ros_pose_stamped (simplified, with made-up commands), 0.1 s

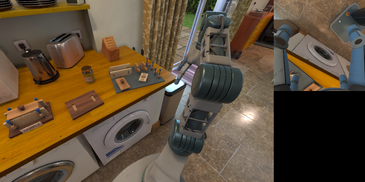R 349 -349 249, 0 0 -100, 0 100 0, 160, tips 0 -93 158, 93 0 158, 0 93 158, -93 0 158. Base. Head -25 43. Camera 11 128 626, 66 -31 -69, -43 -90 0
pose: {position: {x: 0.3486, y: -0.3488, z: 0.2489}, orientation: {x: 0.000, y: 1.000, z: 0.000, w: 0.001}}
gripper: {position: 0.1604}
thumb: {thumb_x: 0.0000, thumb_y: -0.0933, thumb_z: 0.1576}
index: {index_x: 0.0931, index_y: 0.0000, index_z: 0.1576}
middle: {middle_x: 0.0000, middle_y: 0.0931, middle_z: 0.1576}
ring: {ring_x: -0.0931, ring_y: 0.0000, ring_z: 0.1576}
base: {forward: 0.0000, left: 0.0000, turn_left: 0.000}
head: {pan: -0.441, tilt: 0.758}

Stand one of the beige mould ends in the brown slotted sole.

pose: {position: {x: 0.3503, y: -0.3497, z: 0.2479}, orientation: {x: 0.000, y: 1.000, z: 0.000, w: 0.000}}
base: {forward: 0.0343, left: -0.0011, turn_left: -0.069}
